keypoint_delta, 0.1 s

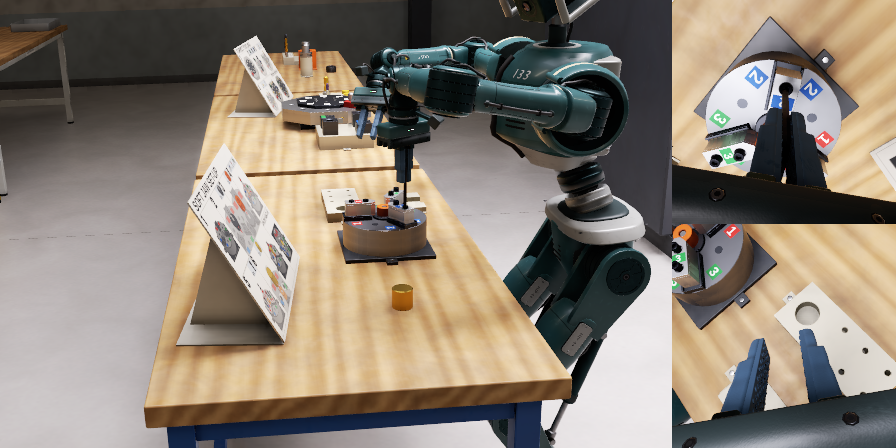R 65 493 2154, -26 77 -58, -91 1 42, 26. L 134 513 1820, 0 100 0, -82 0 -58, 6. Base. Camera 692, -1 32 95, 100 2 0

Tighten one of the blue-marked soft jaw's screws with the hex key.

R500500500 L500499500506500503496500497 B500500500
